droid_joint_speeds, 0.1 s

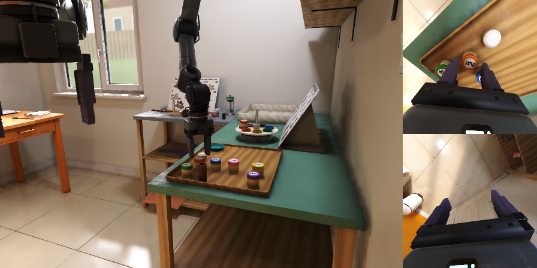R joints 6 2 21 93 -2 -99 -19, 442 -400 306, 0 0 -100, 0 100 0, 94. L joints -28 2 -28 81 19 -53 -6, 142 110 66, 0 0 -100, 29 96 0, 51. Torso joints 777. Base. Camera 834 -465 374, -74 62 -26, 65 76 -2

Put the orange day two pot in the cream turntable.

[0.00, 0.00, 0.00, 0.00, 0.00, 0.00, 0.00, 0.00, 0.00, 0.00, 0.00, 0.00, 0.00, 0.00, 0.00, 0.45, 0.000, 0.000, 0.000, 0.00]
